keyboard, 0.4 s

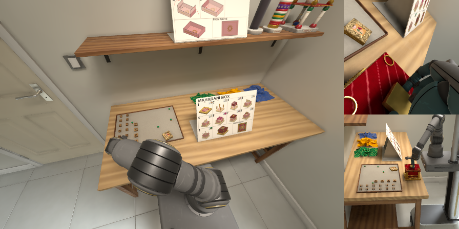R -127 623 254, 2 100 1, 97 -2 23, 20, tips 13 15 91, 14 60 92, 5 36 61. Base. Camera 715, 0 75 67, 100 0 0

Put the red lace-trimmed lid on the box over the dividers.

> f12 x1
